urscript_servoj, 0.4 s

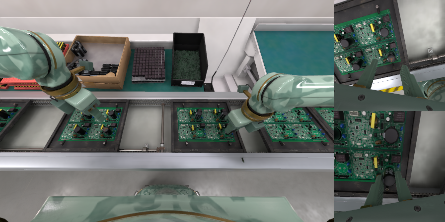R joints 127 62 -125 139 109 -86 84, 385 -250 99, 0 0 -100, 26 -96 0, 24. L joints 127 63 -106 135 129 -102 75, 403 243 174, 0 0 -100, -47 -88 0, 46. Torso joints 178. Base. Head 0 57. Camera 212 0 496, 54 0 -84, 0 -100 0
servoj([2.2186, 1.0787, -2.1744, 2.4204, 1.9029, -1.4973, 1.4744]) # right
rq_move(200) # right
servoj([2.2086, 1.0915, -1.8552, 2.3641, 2.2583, -1.7823, 1.3108]) # left
rq_move(148) # left
set_torso([0.178])
set_base([0.000, 0.000, 0.0000])
set_head([0.0016, 0.9990])

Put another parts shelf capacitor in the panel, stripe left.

servoj([2.1964, 1.0787, -2.1812, 2.4204, 1.8668, -1.4839, 1.4932]) # right
rq_move(255) # right
set_base([0.000, 0.000, 0.0002])
